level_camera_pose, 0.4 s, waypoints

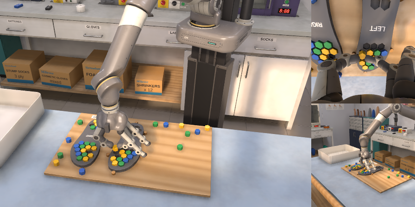R -142 804 892, 5 100 -1, 99 -5 -16, 12, tips 0 -21 158, 30 117 164, 0 15 160, -30 114 166. Base. Camera 862, 1 56 83, 100 -1 0
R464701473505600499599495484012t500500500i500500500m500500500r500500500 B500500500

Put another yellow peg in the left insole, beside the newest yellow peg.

R465702473505600499599495484000t500502499i500503497m500497499r500506495
